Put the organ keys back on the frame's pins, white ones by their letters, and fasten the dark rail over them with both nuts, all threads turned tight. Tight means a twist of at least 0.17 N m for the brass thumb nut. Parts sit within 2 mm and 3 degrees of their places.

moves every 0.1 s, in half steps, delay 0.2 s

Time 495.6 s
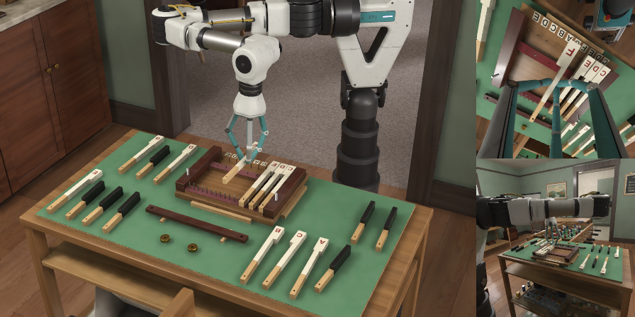C534 R502747615494600499588505453005t500486698i504505697m496505698e449678687

R512518498
hold
R502504501
hold
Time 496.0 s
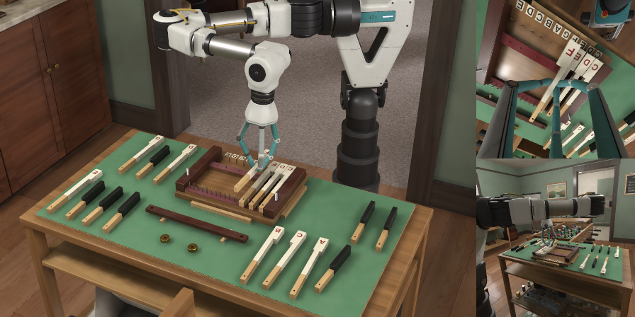C534 R508751611494600499588505453005t500486698i504505697m496505698e451678680

hold
hold
hold
hold
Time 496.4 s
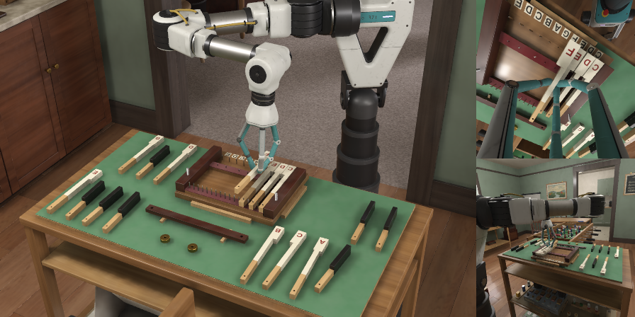C534 R508752611494600498588505453005t500486698i504505697m496505698e451678680

hold
R502496506
hold
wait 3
R502500501
